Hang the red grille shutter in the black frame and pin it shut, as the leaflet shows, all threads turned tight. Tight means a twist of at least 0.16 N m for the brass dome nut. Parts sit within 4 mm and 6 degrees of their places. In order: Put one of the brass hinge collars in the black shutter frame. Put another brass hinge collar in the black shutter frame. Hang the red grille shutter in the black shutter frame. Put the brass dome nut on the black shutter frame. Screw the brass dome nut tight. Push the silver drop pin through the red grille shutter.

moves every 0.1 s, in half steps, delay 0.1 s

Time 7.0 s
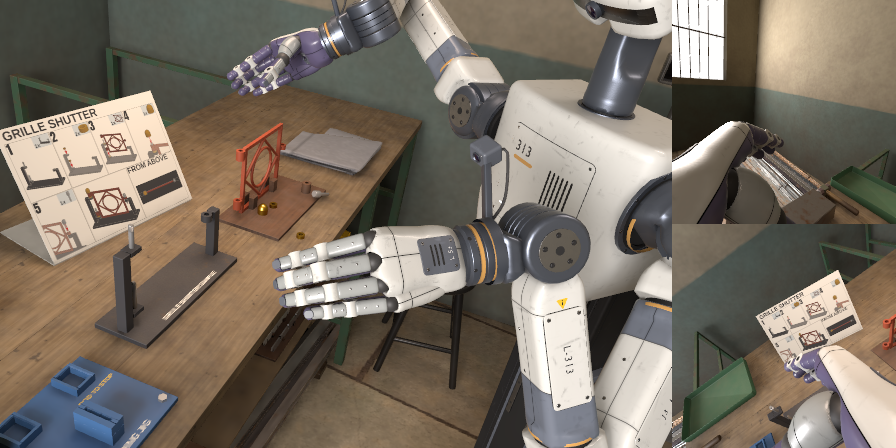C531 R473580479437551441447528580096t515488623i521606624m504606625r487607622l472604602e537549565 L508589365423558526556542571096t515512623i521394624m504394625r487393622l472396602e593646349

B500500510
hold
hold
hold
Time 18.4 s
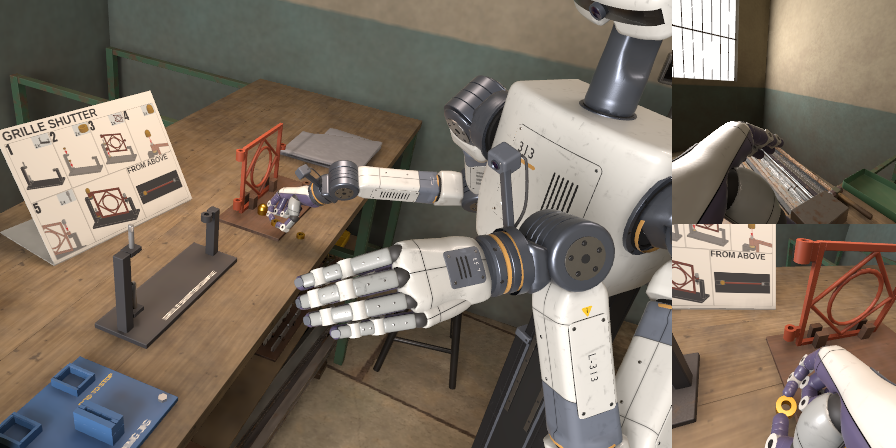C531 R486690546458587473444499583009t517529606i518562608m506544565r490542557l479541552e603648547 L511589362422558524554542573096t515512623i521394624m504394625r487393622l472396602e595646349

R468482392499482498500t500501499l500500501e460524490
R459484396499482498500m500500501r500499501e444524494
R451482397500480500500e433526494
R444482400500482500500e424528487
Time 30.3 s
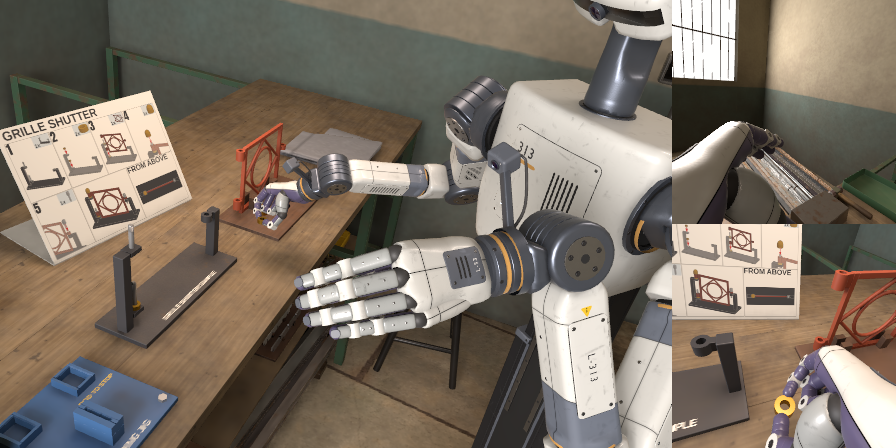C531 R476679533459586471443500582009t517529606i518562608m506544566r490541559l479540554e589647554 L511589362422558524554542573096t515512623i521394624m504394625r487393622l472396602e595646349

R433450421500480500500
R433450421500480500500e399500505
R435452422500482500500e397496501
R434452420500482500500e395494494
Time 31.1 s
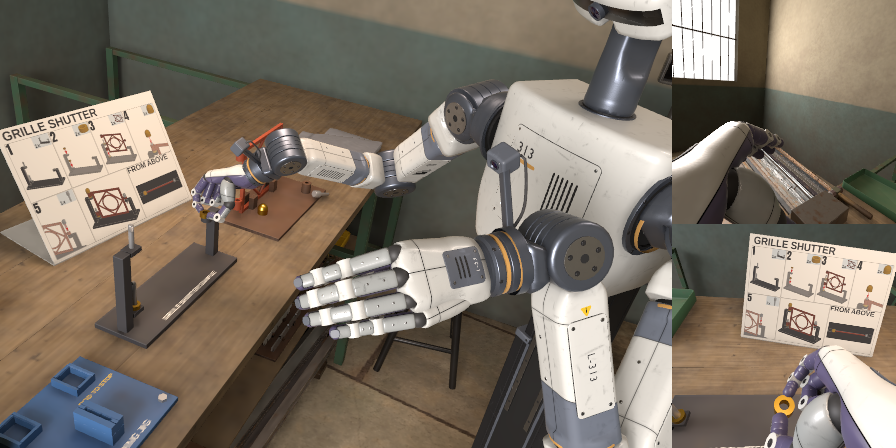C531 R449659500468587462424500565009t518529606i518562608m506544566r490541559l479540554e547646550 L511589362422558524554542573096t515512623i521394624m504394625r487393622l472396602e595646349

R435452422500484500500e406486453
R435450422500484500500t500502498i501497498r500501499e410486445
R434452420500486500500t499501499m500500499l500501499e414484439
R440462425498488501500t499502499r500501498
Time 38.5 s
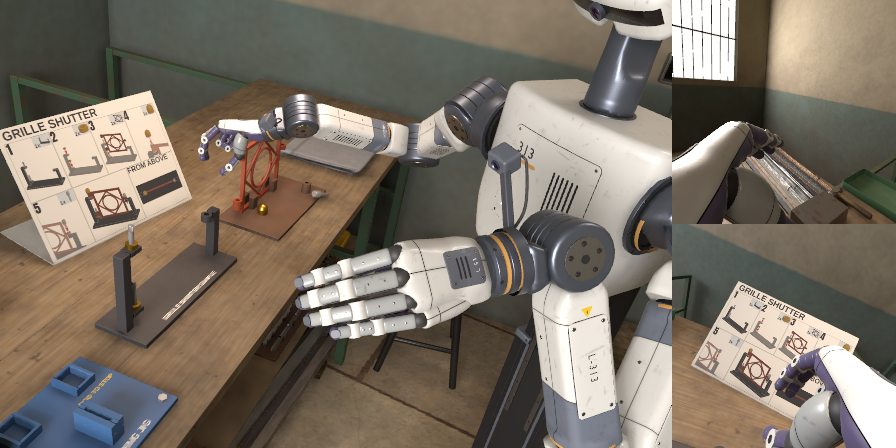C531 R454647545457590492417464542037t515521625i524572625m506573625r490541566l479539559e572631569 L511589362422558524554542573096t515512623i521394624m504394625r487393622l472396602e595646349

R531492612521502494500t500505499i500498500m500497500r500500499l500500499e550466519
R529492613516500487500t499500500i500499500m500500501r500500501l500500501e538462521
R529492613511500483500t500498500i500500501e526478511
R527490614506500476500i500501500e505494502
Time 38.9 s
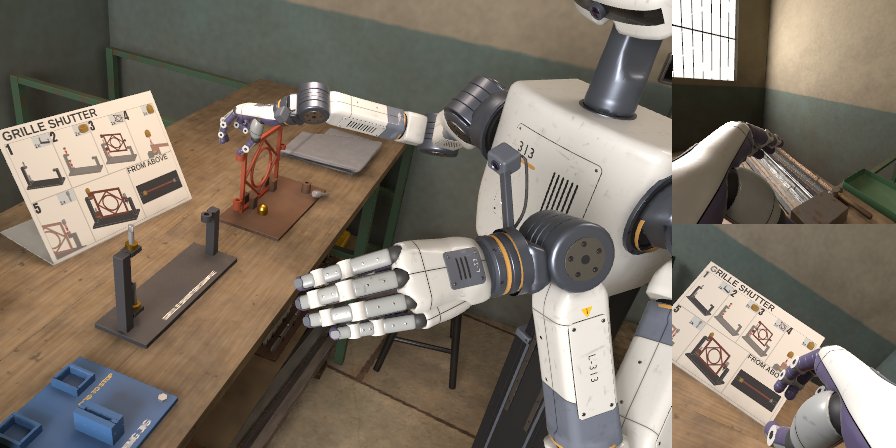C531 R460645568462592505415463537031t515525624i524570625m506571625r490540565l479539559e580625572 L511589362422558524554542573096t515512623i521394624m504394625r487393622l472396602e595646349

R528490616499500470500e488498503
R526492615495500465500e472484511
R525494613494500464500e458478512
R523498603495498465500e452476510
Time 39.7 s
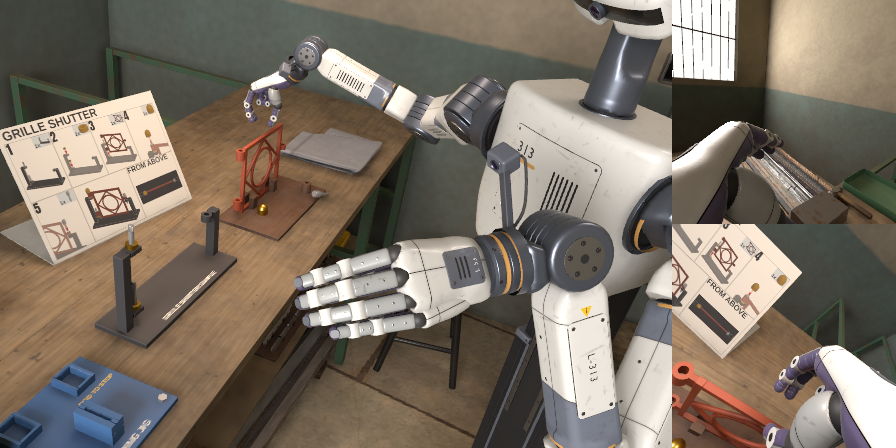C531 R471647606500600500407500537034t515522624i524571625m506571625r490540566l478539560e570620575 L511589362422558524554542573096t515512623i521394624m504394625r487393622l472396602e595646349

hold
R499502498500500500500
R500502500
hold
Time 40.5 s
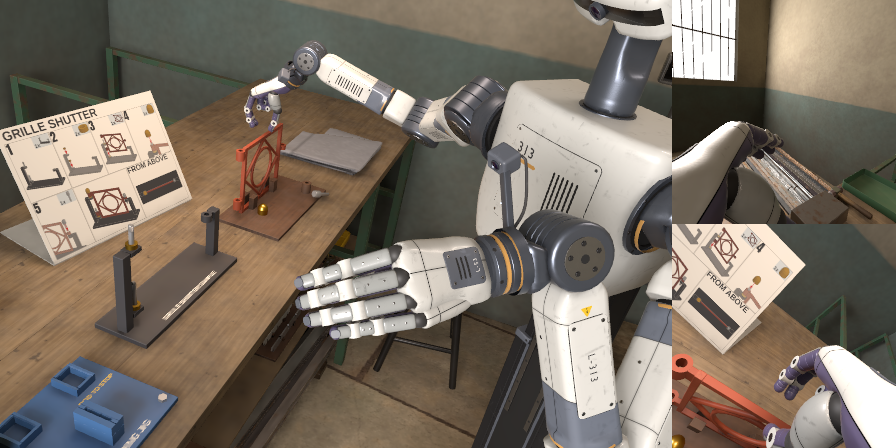C531 R471649607500600500407500537034t515522624i524571625m506571625r490540566l478539560e568625572 L511589362422558524554542573096t515512623i521394624m504394625r487393622l472396602e595646349

Re469542471
Re467540470
Re464538469
Re462536468
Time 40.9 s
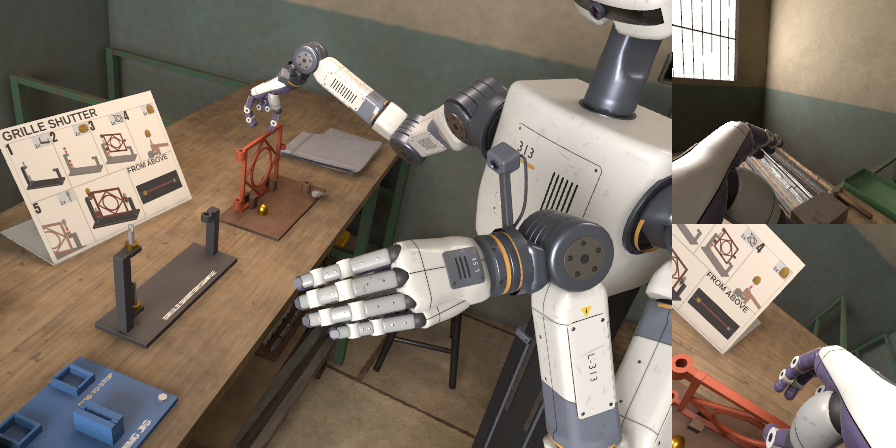C531 R471649607499600500407500537034t515522624i524571625m506571625r490540566l478539560e562633566 L511589362422558524554542573096t515512623i521394624m504394625r487393622l472396602e595646349

Re461532466
Re472522477
hold
hold
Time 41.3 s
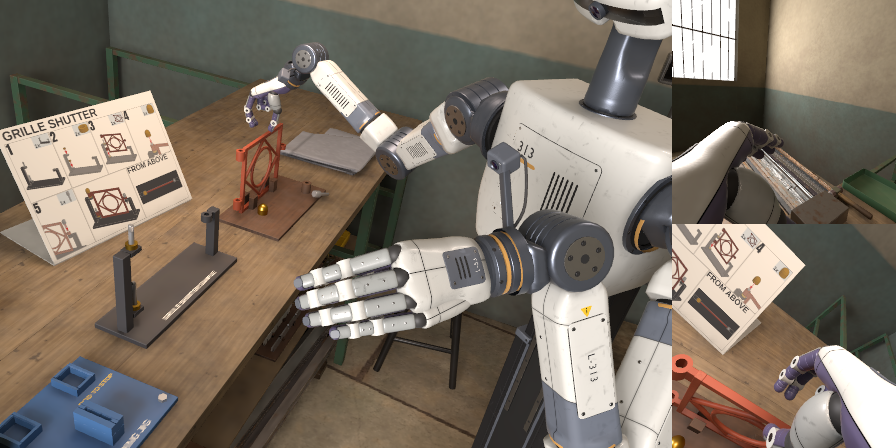C531 R471649606500600500407500537034t515522624i524571625m506571625r490540566l478539560e556638561 L511589362422558524554542573096t515512623i521394624m504394625r487393622l472396602e595646349

hold
hold
hold
R499518498
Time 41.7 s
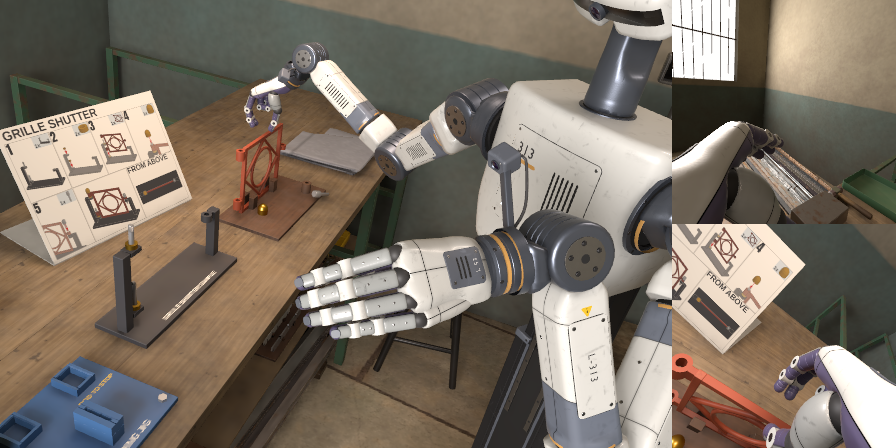C531 R471649607500600500407500537034t515522624i524571625m506571625r490540566l478539560e556638562 L511589362422558524554542573096t515512623i521394624m504394625r487393622l472396602e595646349

R499534498
R502544499499500498500
R500538500
R500534500
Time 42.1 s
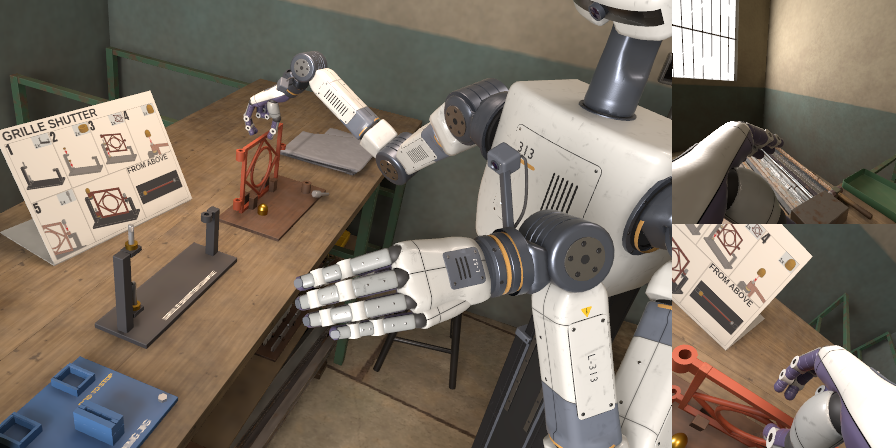C531 R471656606500600500407501537034t515522624i524571625m506571625r490540566l478539560e557641560 L511589362422558524554542573096t515512623i521394624m504394625r487393622l472396602e595646349

R500528500
R500516500
hold
hold
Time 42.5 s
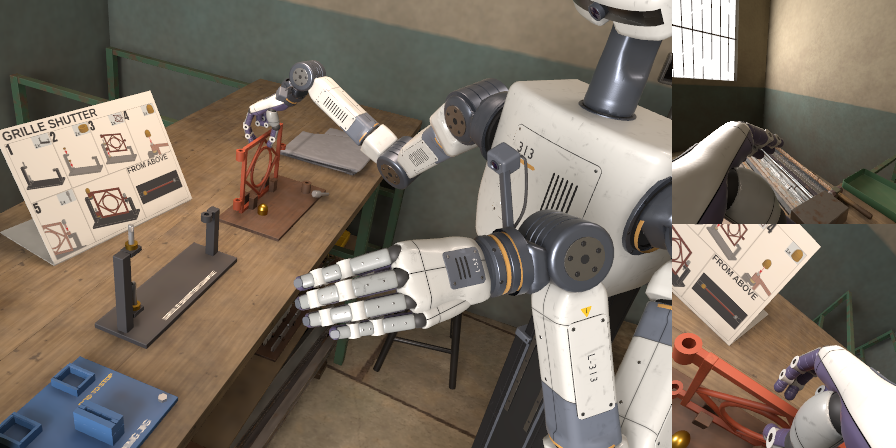C531 R471660606500600500407500537034t515522624i524571625m506571625r490540566l478539560e558642559 L511589362422558524554542573096t515512623i521394624m504394625r487393622l472396602e595646349

Rt500504500i500496500m500495500
hold
Rt500504500i500496500m500495500
Rt500503500i500496500m500495500
Rt500503500i500496500m500495500
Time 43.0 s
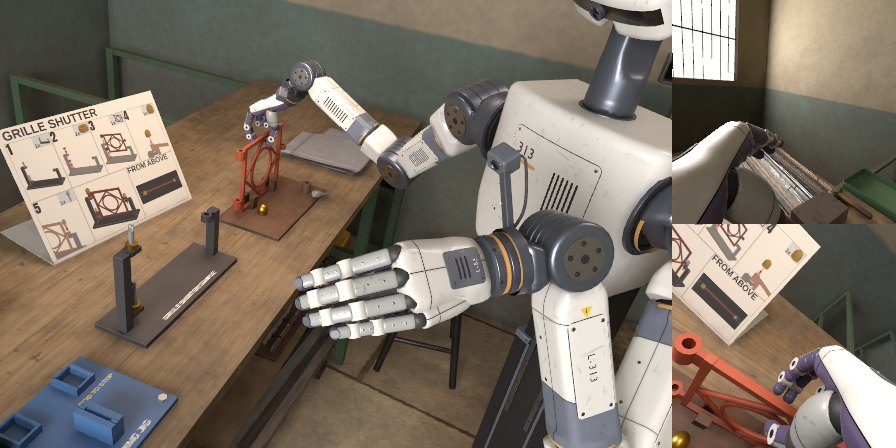C531 R471660606500600500407500537024t515527624i524566625m506565626r490540566l478539560e558642559 L511589362422558524554542573096t515512623i521394624m504394625r487393622l472396602e595646349

Rt500503500i500496500m500494500
Rt500503500i500496500m500494500
Rt500504500i500495500m500494500
Ri500495500m500494499
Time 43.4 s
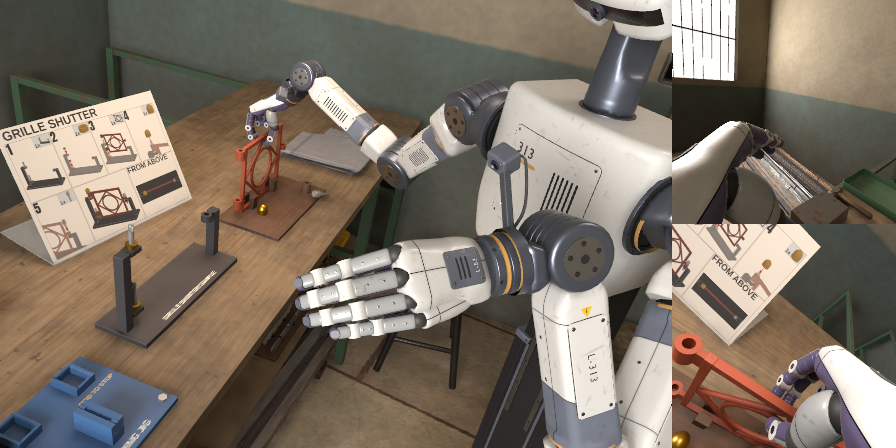C531 R471660606500600500407500537014t515530624i524561625m506557626r490540566l478539560e558642559 L511589362422558524554542573096t515512623i521394624m504394625r487393622l472396602e595646349

Rt500498500i500495500m500494499
Ri500495500m500495500
Ri500495500m500499500
Ri500495500m500502500
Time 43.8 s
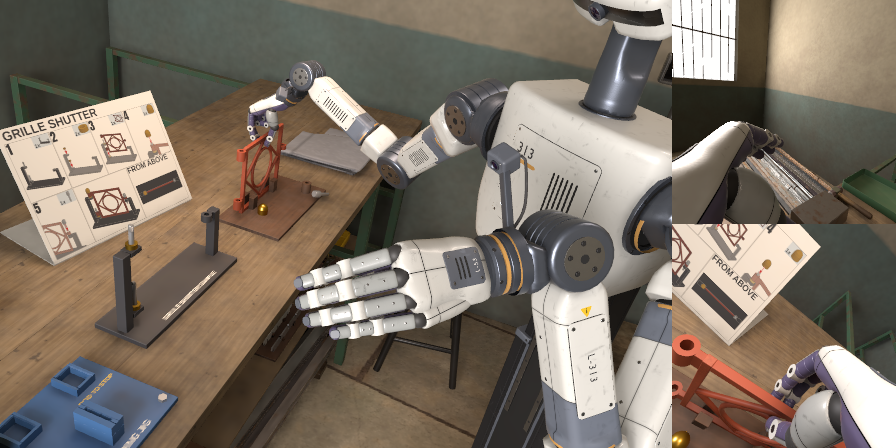C531 R471660606500600500407500537009t515529624i524555626m506552625r490540566l478539560e558642559 L511589362422558524554542573096t515512623i521394624m504394625r487393622l472396602e595646349

Rt500502500i500499500m500499500
Rt500508499i499498499m500495499r500500499l501500499
Rt501514497i499496498m499492497r500500497l501500497
Rt501517495i498493497m499491496
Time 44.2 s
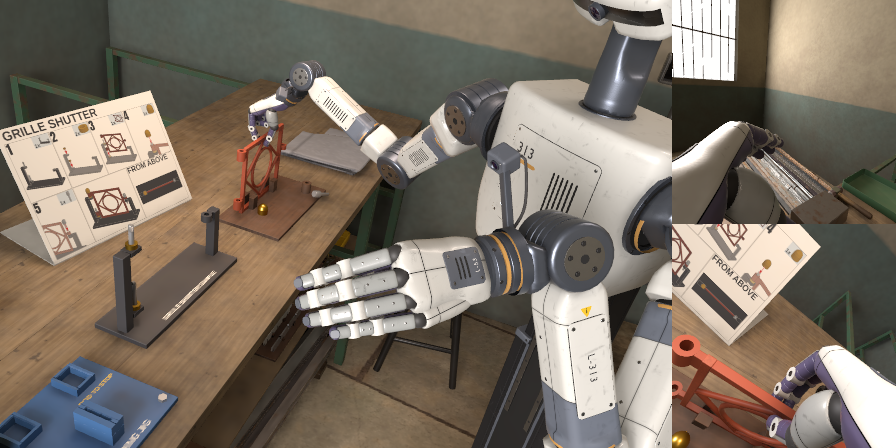C531 R471660606500600500407500537003t516533624i523551625m506551626r490540565l479539559e558642559 L511589362422558524554542573096t515512623i521394624m504394625r487393622l472396602e595646349

Rt501514495m499491495r500500497l501500497
Rt501514496i499494498m499489495r500500497l501500497
Rt501511496i499495498m499490495
Rt500509498i500496499m500492496r500500497l500500498
Rt500509497l500500498
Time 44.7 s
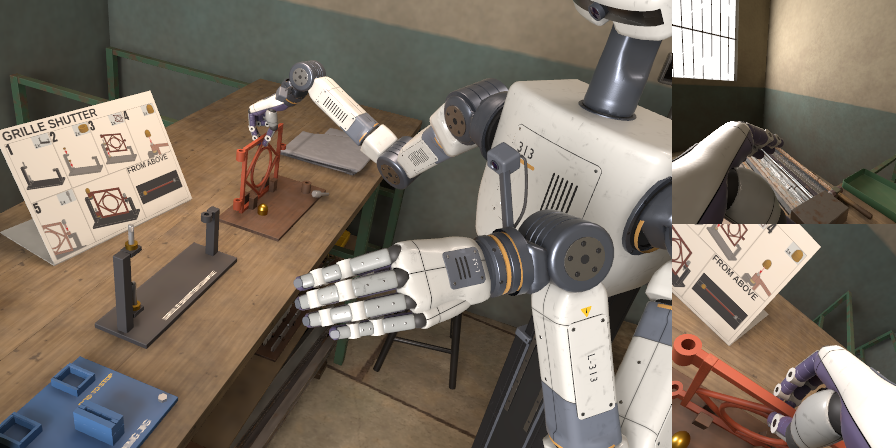C531 R471660606500600500407500537001t515534624i523550624m505550626r490540561l479539555e558642559 L511589362422558524554542573096t515512623i521394624m504394625r487393622l472396602e595646349

Ri499497499r500501497l500500498
Rl500501498
R500492500
R500480500r499501499l500501499
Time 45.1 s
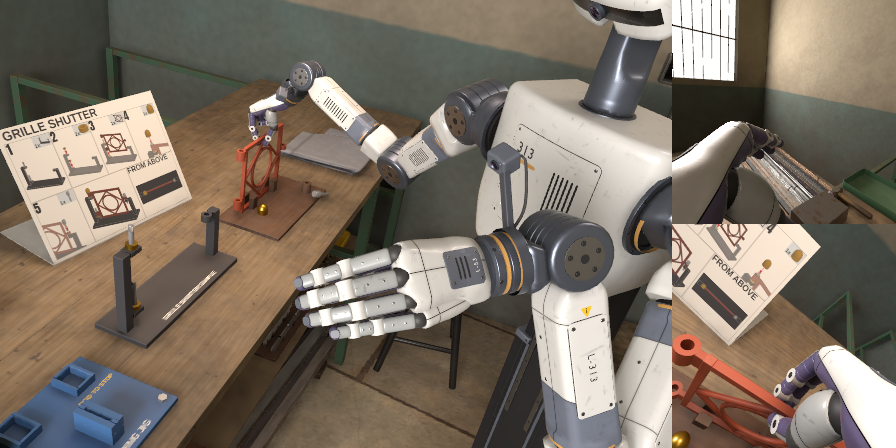C531 R471659606501600500407501537001t515534624i523550625m506550626r490541558l479540552e558642559 L511589362422558524554542573096t515512623i521394624m504394625r487393622l472396602e595646349

R500462500t500511497l500501499
R500438500t500513496i499496498m499490494r500501499
R501428497t501514496i499495498m499489494r500501499l500501499
R502430495t501515495i499494497
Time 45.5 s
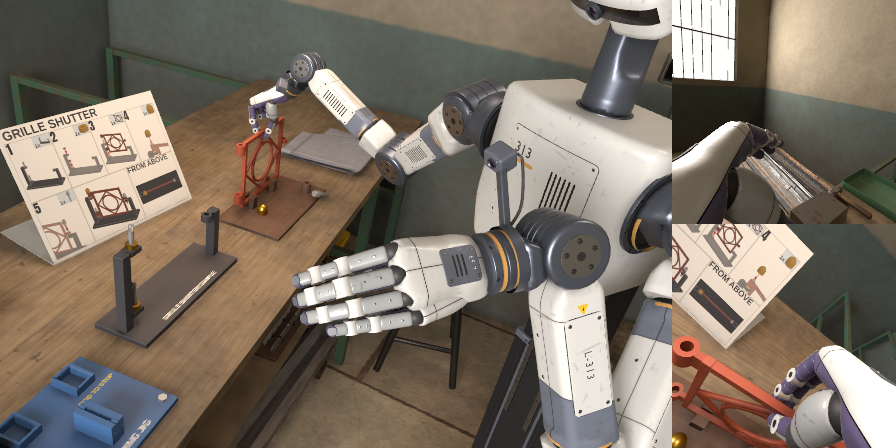C531 R471651607501600500407501537001t516534624i523551625m506551626r490542557l478541551e557639561 L510589363422558524554542573096t515512623i521394624m504394625r487393622l472396602e595646349

R500450496r500501499
R499472498r500501499
hold
R502492499
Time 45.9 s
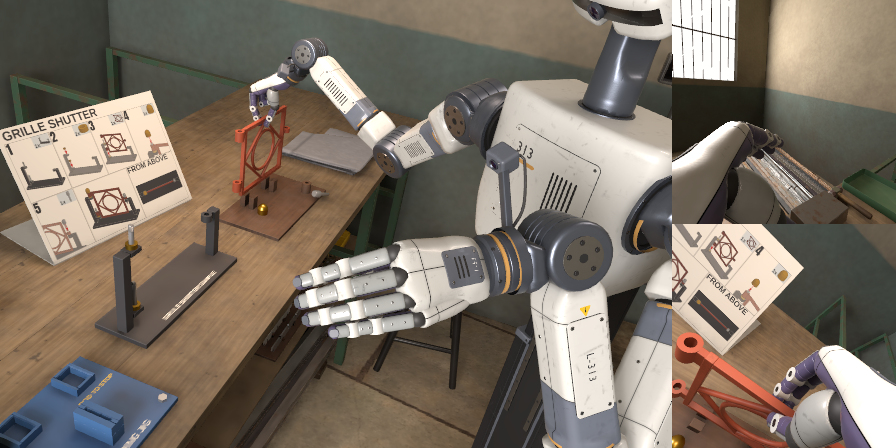C531 R471646606501600500407501537001t516534624i523551624m506550626r490543556l478542551e555637562 L510589363422558524554542573096t515512623i521394624m504394625r487393622l472396602e595646349

hold
hold
hold
R503490497
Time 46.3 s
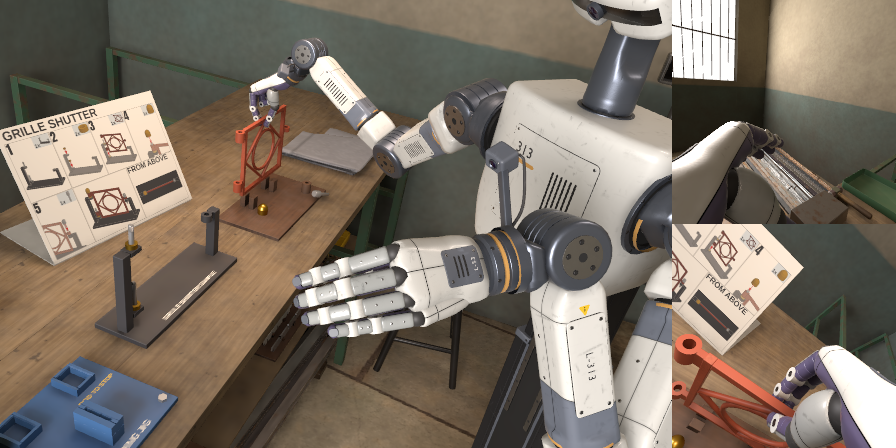C531 R471646607500600500407500537001t516534624i523551624m506550626r490543556l478542551e555637562 L510589363422558524554542573096t515512623i521394624m504394625r487393622l472396602e595646349

R505488496
Rt499514495m499489493
hold
hold
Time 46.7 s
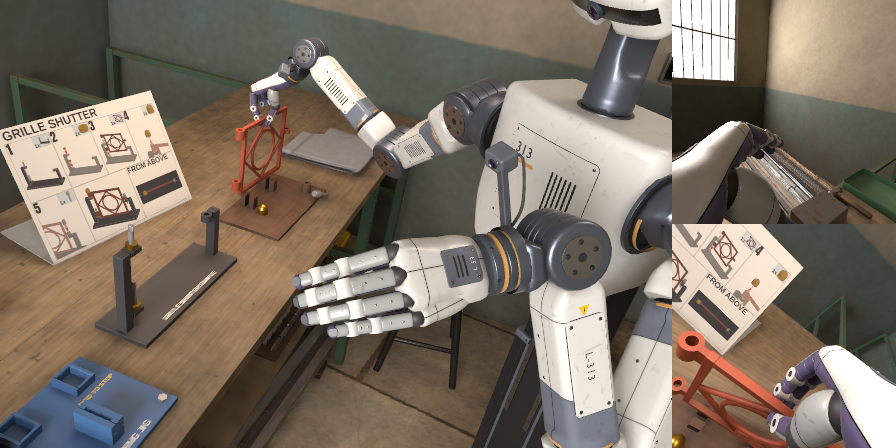C531 R471646606500600500407501537001t516534624i523551624m506550626r490543556l478542551e555637562 L510589363422558524554542573096t515512623i521394624m504394625r487393622l472396602e595646349

R500490496
R500490494
R497488488
R495486483
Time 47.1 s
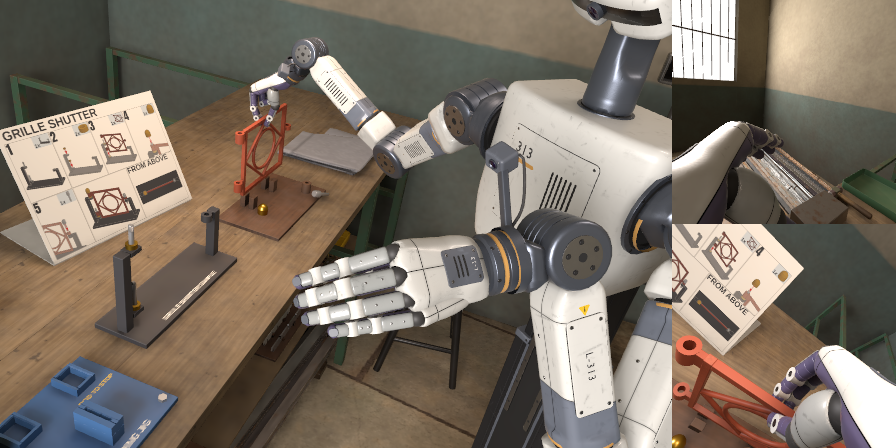C531 R471646606501600500407501537001t516534624i523551624m505550626r490543556l478542551e555637562 L510589363422558524554542573096t515512623i521394624m504394625r487393622l472396602e595646349

R492482473500498500500
R486480465
R480478454
R476478445
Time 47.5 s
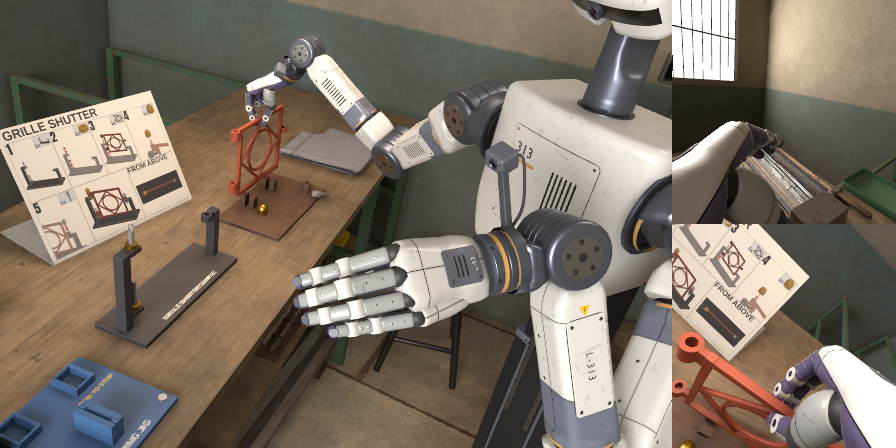C531 R467643598501600500407501536001t516534624i523551624m505550626r490543556l478542551e554637561 L510589363422558524554542573096t515512623i521394624m504394625r487393622l472396602e595646349

R472474434
R469472426500498500500
R465472421
R463474416
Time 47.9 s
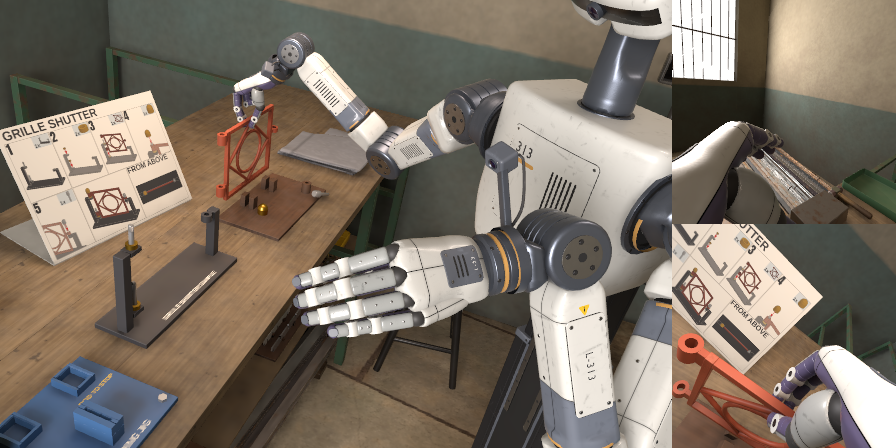C531 R460640583501600500407501536001t516534624i523551624m505550626r490543556l478542551e550637560 L510589363422558524554542573096t515512623i521394624m504394625r487393622l472396602e595646349

R462476414
R462476414500498500500
R461478412
R461482412
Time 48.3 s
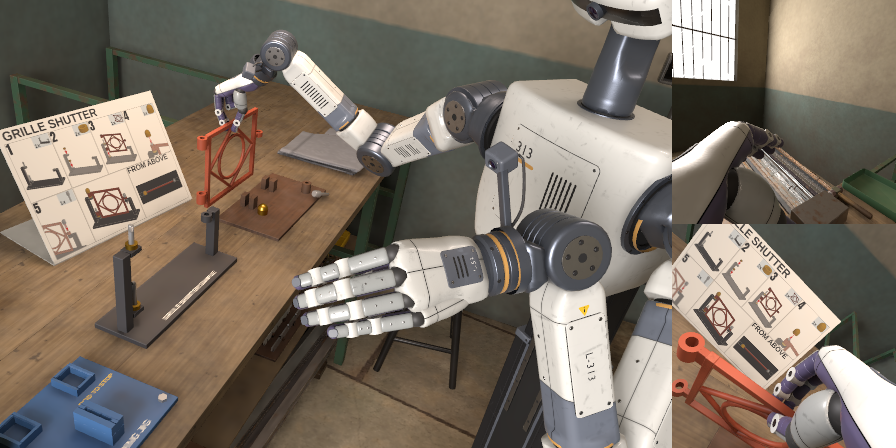C531 R453637568501600500406501535001t516534624i523551624m505550626r490543556l478542551e543635559 L510589362422558524554542573096t515512623i521394624m504394625r487393622l472396602e595646349

R461484410t498514495m500488493
R461488410498498501500
R461488412
R461490412i499495498m503487492
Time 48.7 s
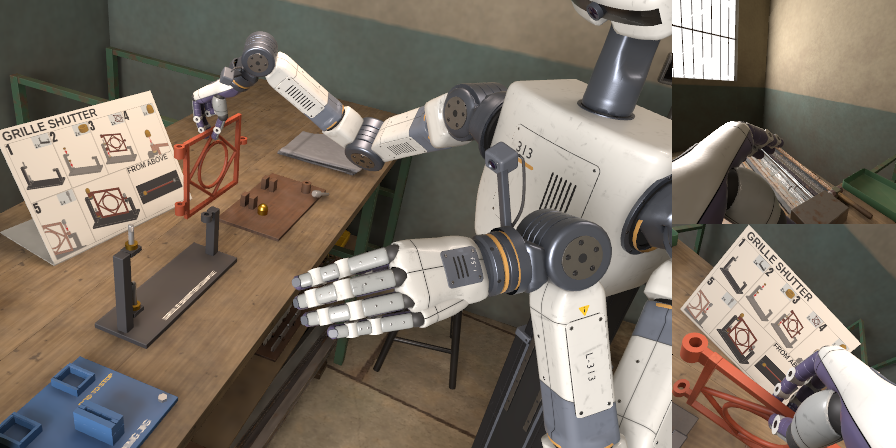C531 R444636549501600500406501534001t514534624i523551624m502549625r490543556l478542551e535632557 L510589362422558524554542573096t515512623i521394624m504394625r487393622l472396602e595646349

R462490414501498502500
R461492412
R463494411i498494498m499490494
R463496411
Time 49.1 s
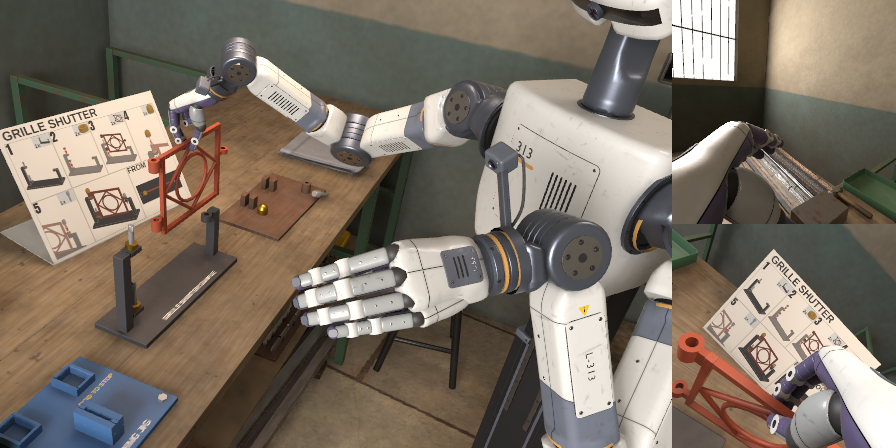C531 R435637532501600501406500533002t515533624i523551624m506550626r490543556l478542551e525629551 L510589362422558524554542573096t515512623i521394624m504394625r487393622l472396602e595646349

R466496412498498501500
R472496417m500488493
R480494422
R488494425
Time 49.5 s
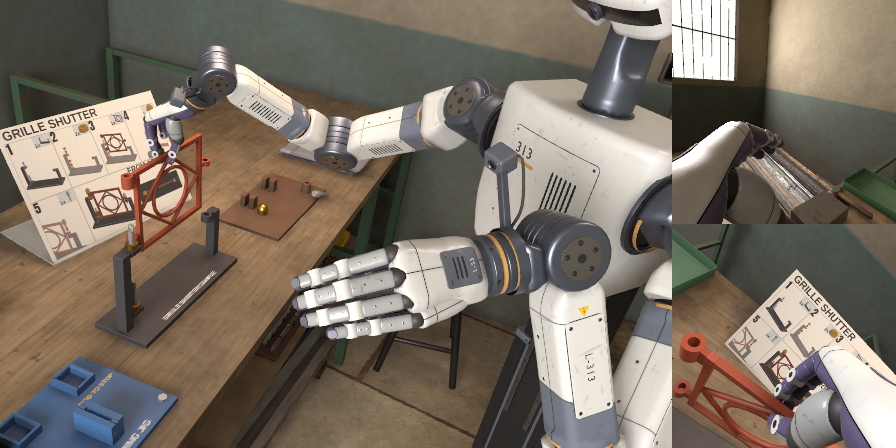C531 R429638515501600500406501533002t516533624i523550625m508549626r490543556l478542551e516629541 L510589362422558524554542573096t515512623i521394624m504394625r487393622l472396602e595646349

R499492432500498500500m497491495
R509494441
R517494450
R525494460m497490493
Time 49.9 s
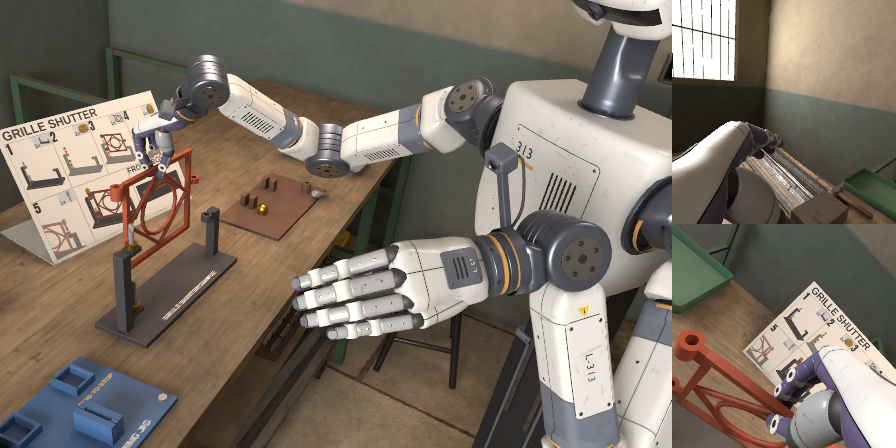C531 R429638502501600500405501532002t516533624i522550625m508550626r490543556l478542551e513631535 L510589362422558524554542573096t515512623i521394624m504394625r487393622l472396602e595646349

R531492469
R532492477
R528490485i499495498m500488493
R525490488
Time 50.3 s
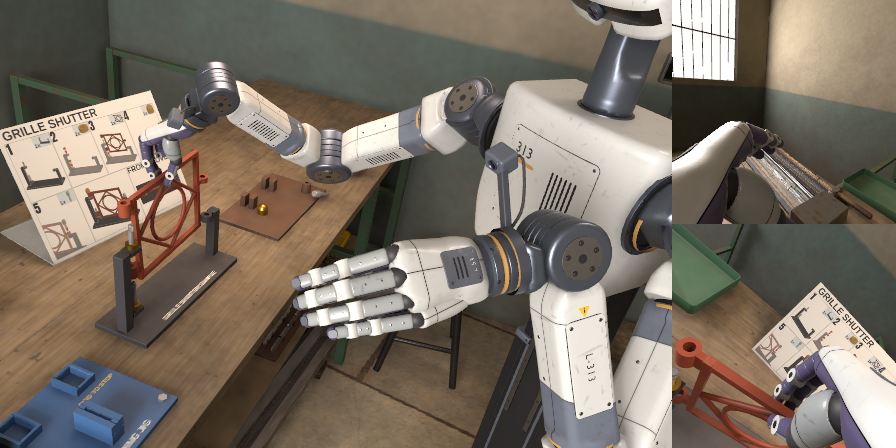C531 R435638497500600500405500532002t514533624i522550625m505550625r490543556l478542551e514633534 L510589362422558524554542573096t515512623i521394624m504394625r487393622l472396602e595646349

R520492492
R515492494m498489494
R509490496
hold
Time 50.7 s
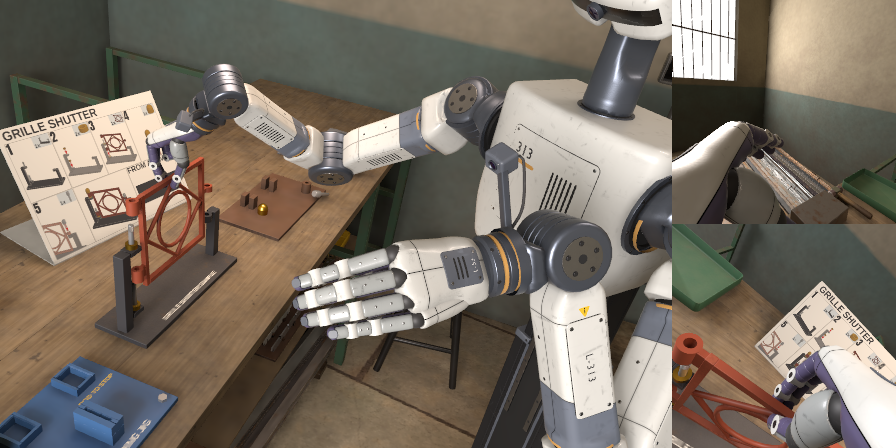C531 R437638496500600500405500532002t514533624i522550625m504550626r490543556l478542551e515634534 L510589362422558524554542573096t515512623i521394624m504394625r487393622l472396602e595646349

R504492500m501488492
hold
hold
hold
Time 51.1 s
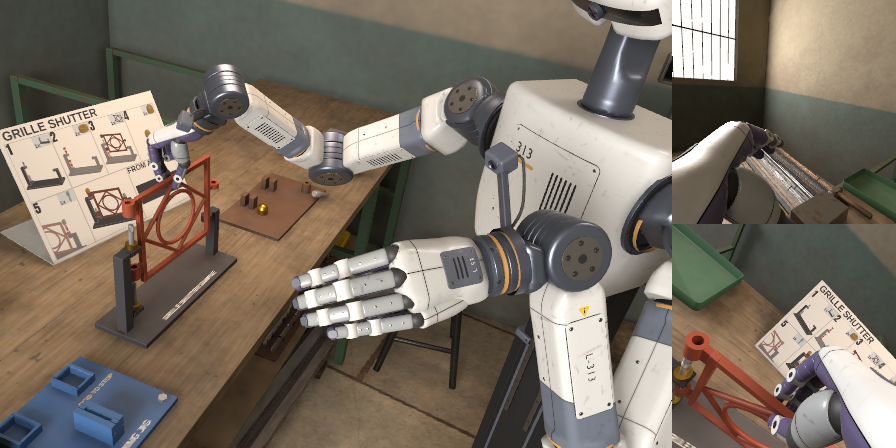C531 R438638496501600500405501532002t514533624i523551625m503549625r490543556l478542551e515634534 L510589362422558524554542573096t515512623i521394624m504394625r487393622l472396602e595646349

hold
hold
hold
R503492501
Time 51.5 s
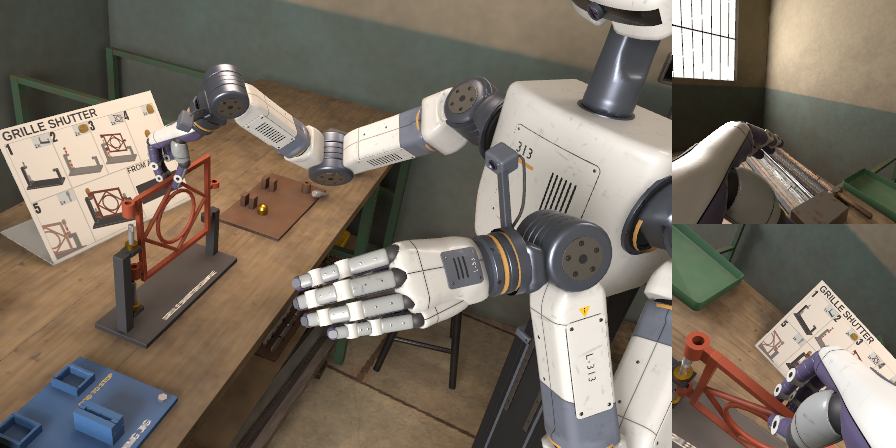C531 R438638496501600500405501532002t514533624i523551625m502548625r490543556l478542551e515634534 L510589362422558524554542573096t515512623i521394624m504394625r487393622l472396602e595646349

hold
hold
hold
hold
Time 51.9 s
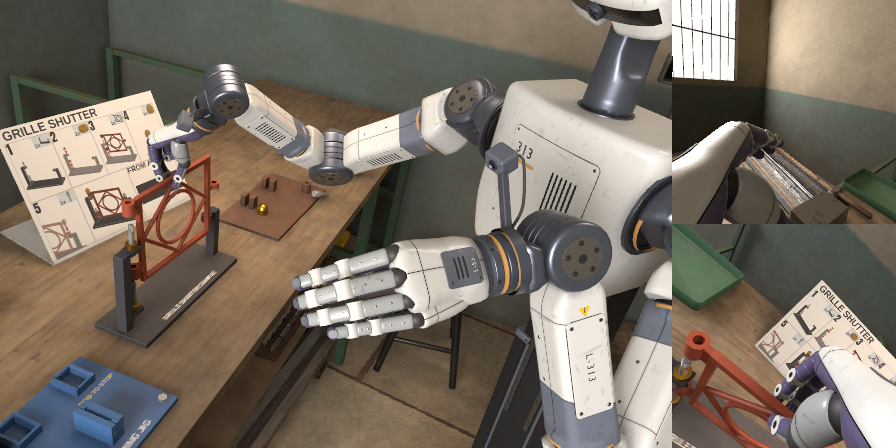C531 R437638496501600500405501532002t514533624i523551625m502548625r490543556l478542551e515634534 L510589362422558524554542573096t515512623i521394624m504394625r487393622l472396602e595646349

R503492497
R502490493
R501490491t498516495i499493497
R502490493
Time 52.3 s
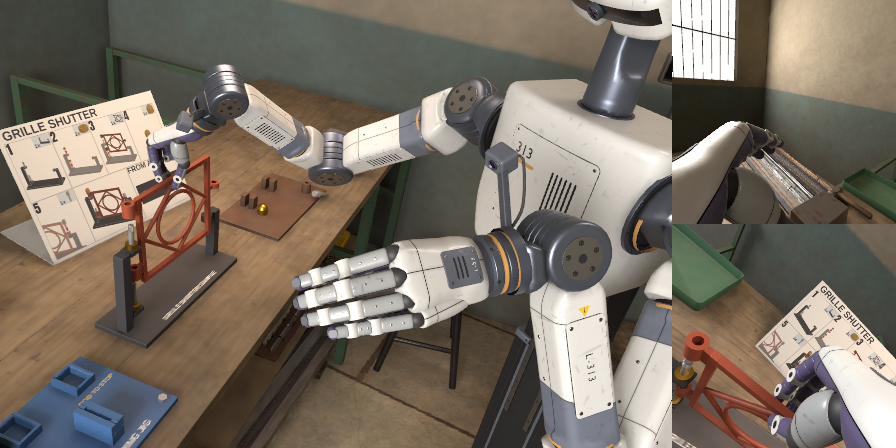C531 R437638495501600500405501532002t514533624i523551625m502548625r490543556l478542551e514634533 L510589362422558524554542573096t515512623i521394624m504394625r487393622l472396602e595646349

R502494493
R502500495
R502508495
R506510500
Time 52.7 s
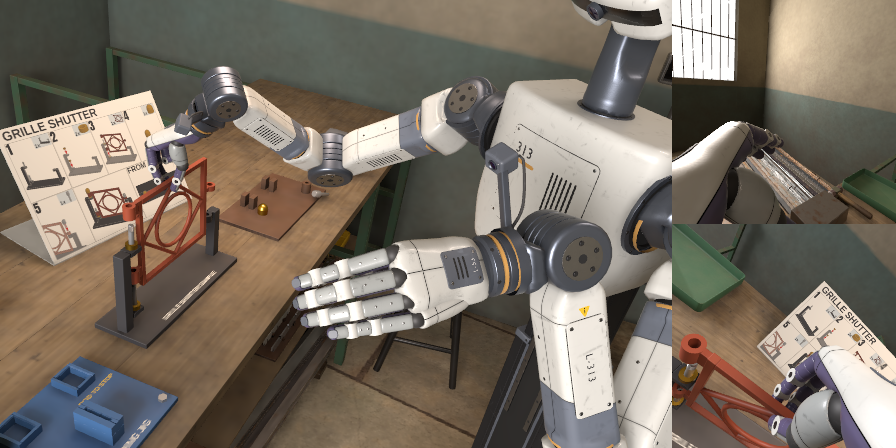C531 R437640494501600500405501532002t513533624i523550625m502549625r490543556l478542551e515635533 L510589362422558524554542573096t515512623i521394624m504394625r487393622l472396602e595646349

R509508501
R510502505
R510500505
R510496503
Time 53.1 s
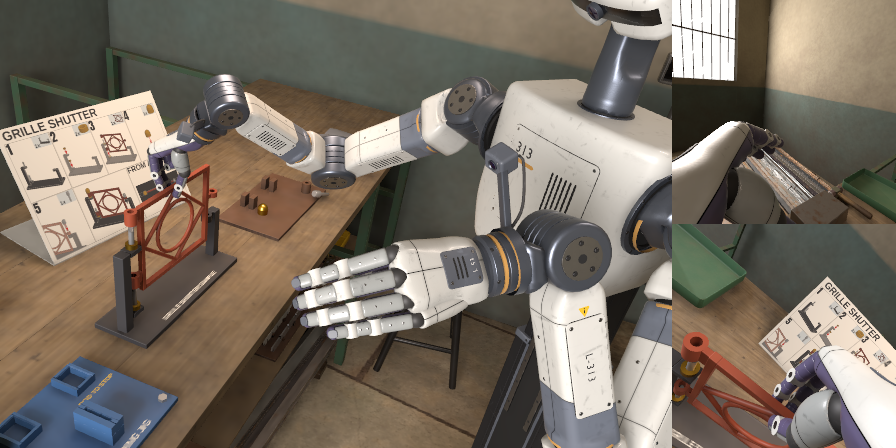C531 R438643495501600500405501532002t514533624i523550625m502549625r490543556l478542551e517636534 L510589362422558524554542573096t515512623i521394624m504394625r487393622l472396602e595646349

hold
hold
hold
R496490501
R493490503
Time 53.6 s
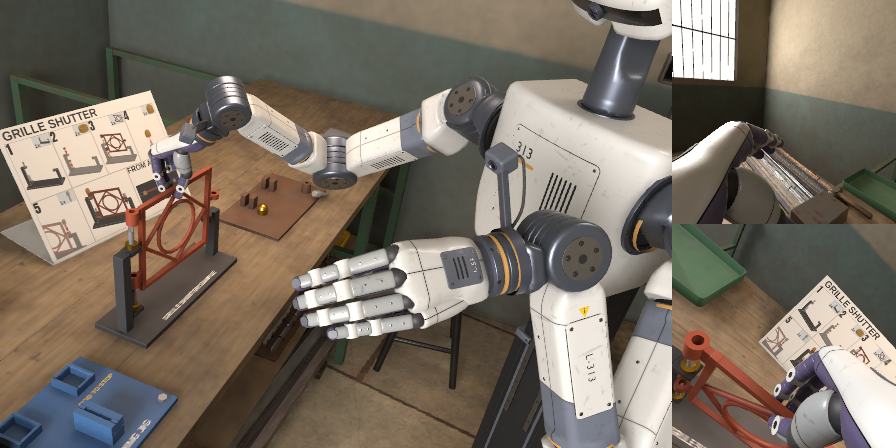C531 R438643495501600500405501532002t514533624i523550625m502549625r490543556l478542551e517636534 L510589362422558524554542573096t515512623i521394624m504394625r487393622l472396602e595646349

R494490502t499517494i498493497m503490494
hold
R503492501
hold
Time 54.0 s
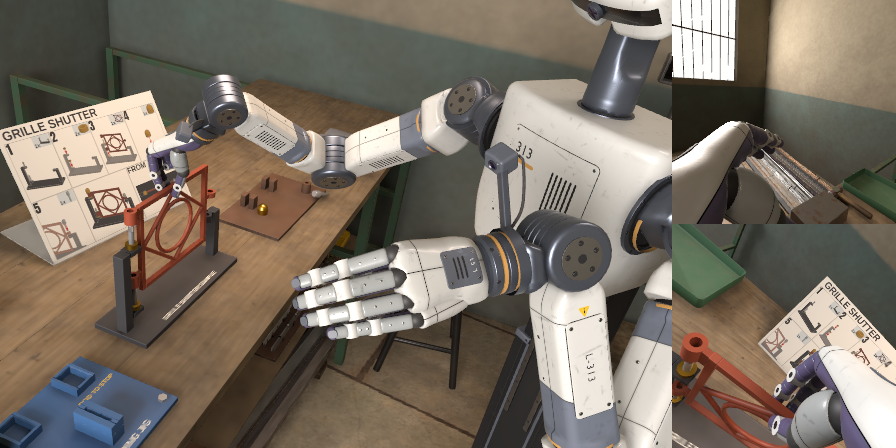C531 R437643496501600500405501532002t513533624i522550625m502549625r490543556l478542551e516636534 L510589362422558524554542573096t515512623i521394624m504394625r487393622l472396602e595646349

hold
R502498499
R500504500
R500508500
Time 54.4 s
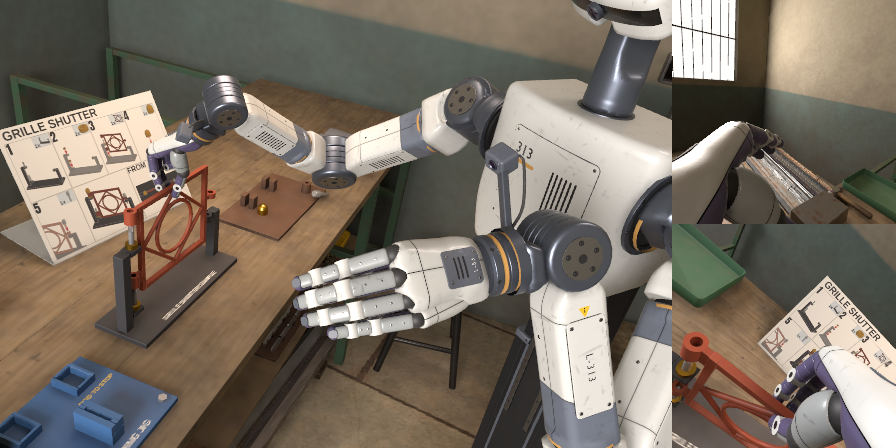C531 R437644496501600500405501532002t513533624i522550625m502549625r490543556l478542551e517636534 L510589362422558524554542573096t515512623i521394624m504394625r487393622l472396602e595646349

R502504499
R504500499
R504494500
hold
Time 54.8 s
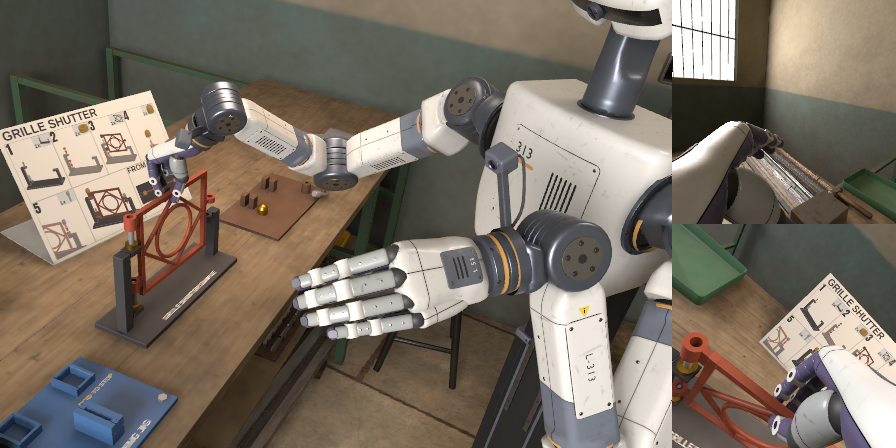C531 R437646496501600500405501532002t513533624i522550625m502549625r490543556l478542551e518637534 L510589362422558524554542573096t515512623i521394624m504394625r487393622l472396602e595646349

hold
hold
R500510500
R498526501
R500534500
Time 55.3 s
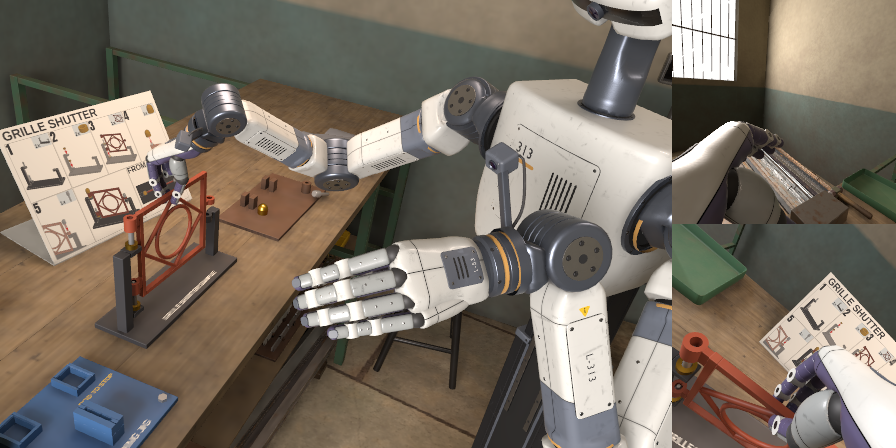C531 R437649496501600500405501532002t513533624i522550625m502549625r490543556l478542551e519638534 L510589362422558524554542573096t515512623i521394624m504394625r487393622l472396602e595646349

R500526500
R500512500
hold
hold
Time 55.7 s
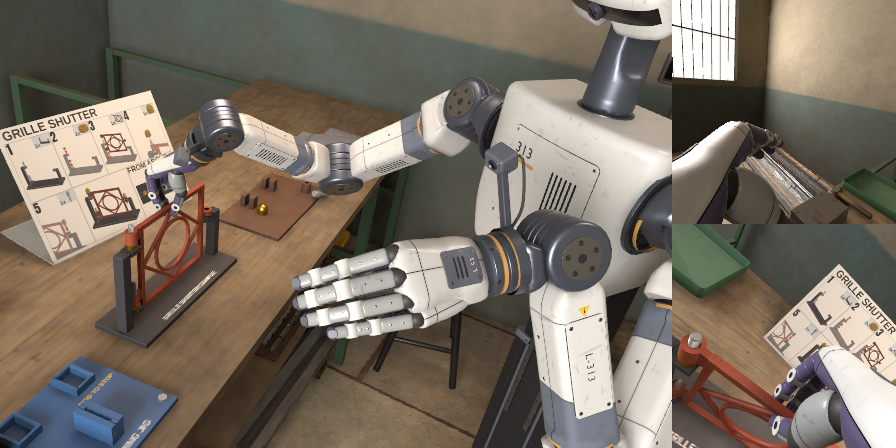C531 R436654496501600500405501532002t513533624i522550624m502549625r490543556l478542551e520640534 L510589362422558524554542573096t515512623i521394624m504394625r487393622l472396602e595646349

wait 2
R502498499t499508497i500497498m503493496
Rt501500500i500499500m500499500
R504498499t500498500i500502500m499502500
Rt500496500i500504500m498504500
